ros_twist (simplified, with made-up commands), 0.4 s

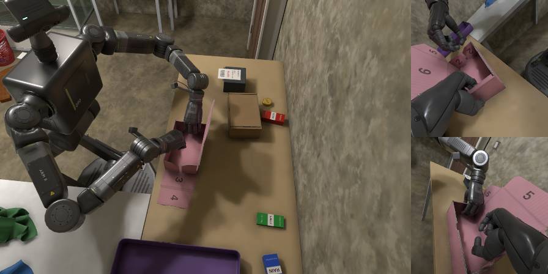R 449 -27 102, 5 27 -96, 52 82 25, 6, tips 17 30 107, 19 59 108, 6 43 74, -10 40 67, -21 39 60. L 465 123 32, 0 -1 -100, -5 100 -1, 4, tips 15 -39 123, 20 -58 124, 4 -58 123, -13 -57 121, -27 -59 109. Base. Camera 715 -625 1053, -14 57 -81, 97 25 1

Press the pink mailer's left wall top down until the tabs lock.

right_twist: {linear: {x: 0.003, y: 0.024, z: -0.016}, angular: {x: -0.40, y: -0.41, z: 0.66}}
right_gripper: {position: 0.003}
right_thumb: {thumb_x: 0.000, thumb_y: 0.003, thumb_z: 0.000}
right_index: {index_x: -0.003, index_y: -0.001, index_z: 0.000}
right_middle: {middle_x: 0.000, middle_y: 0.000, middle_z: 0.000}
right_ring: {ring_x: 0.000, ring_y: 0.000, ring_z: 0.000}
right_little: {little_x: 0.001, little_y: 0.000, little_z: -0.002}
left_twist: {linear: {x: 0.000, y: 0.000, z: 0.000}, angular: {x: 0.00, y: 0.00, z: 0.00}}
left_gripper: {position: 0.000}
left_thumb: {thumb_x: 0.000, thumb_y: 0.000, thumb_z: 0.000}
left_index: {index_x: 0.000, index_y: 0.000, index_z: 0.000}
left_middle: {middle_x: 0.000, middle_y: 0.000, middle_z: 0.000}
left_ring: {ring_x: 0.000, ring_y: 0.000, ring_z: 0.000}
left_little: {little_x: 0.000, little_y: 0.000, little_z: 0.000}
cmd_vel: {linear: {x: 0.000, y: 0.000}, angular: {z: 0.000}}
